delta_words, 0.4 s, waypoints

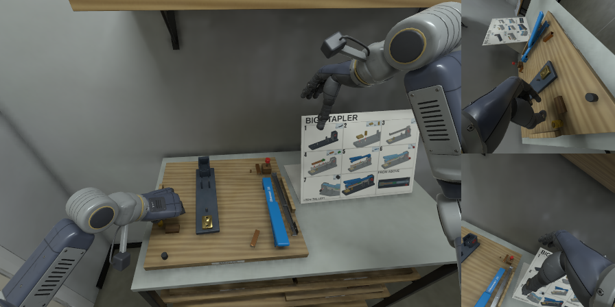R 199 248 447, -18 97 14, -4 -15 99, 96, tips 15 -12 123, 21 106 124, 4 106 125, -13 107 122, -28 104 102. L -172 525 330, -14 90 42, -95 0 -32, 10, tips 15 -29 124, 16 -65 125, 7 -43 74, -10 -40 66, -21 -39 59. Base. Camera 610, 0 66 75, 100 0 0

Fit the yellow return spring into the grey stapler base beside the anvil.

R right 0 L left 40 down 7 ccw 4 open 5t499504501i499496501m500500501r500500501l500500500
